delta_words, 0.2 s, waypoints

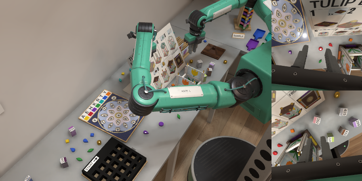R 315 975 1226, 0 100 0, 87 0 50, 19. L 38 914 1034, 0 100 -1, 77 1 64, 40. Base. Camera 1176, -1 73 68, 100 1 0

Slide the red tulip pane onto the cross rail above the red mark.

R left 3 down 22 away 107 cw 30 open 21 L down 1 near 1 B500500500
